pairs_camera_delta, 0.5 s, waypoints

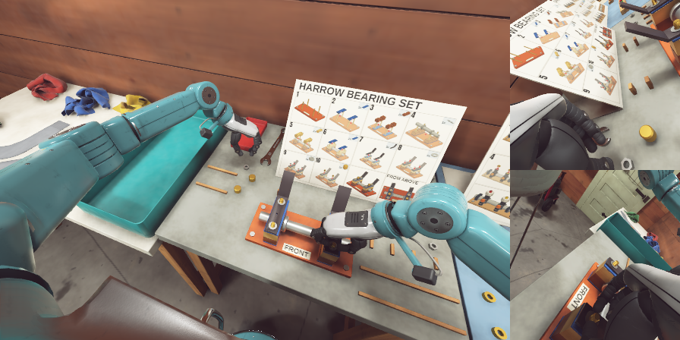R 173 171 494, 0 65 76, -94 -26 23, 6, tips 18 31 107, 18 61 108, 7 44 68. L -28 -58 699, -1 66 75, -98 13 -12, 18, tips 15 -30 124, 21 -63 126, 4 -63 126. Base. Camera 564, 0 -66 -75

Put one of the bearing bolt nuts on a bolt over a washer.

R: position x=+43 y=-17 z=-13 rotation rx=+0.1 ry=+0.5 rz=+0.5 grip=+8 thumb thumb_x=-1 thumb_y=-6 thumb_z=+0 index index_x=-1 index_y=+6 index_z=+0 middle middle_x=+0 middle_y=+0 middle_z=+5 | L: thumb thumb_x=+0 thumb_y=+0 thumb_z=+0 index index_x=+0 index_y=+0 index_z=-1 middle middle_x=+0 middle_y=+0 middle_z=-1 | base forward=+0 left=+0 turn_left=+0.0
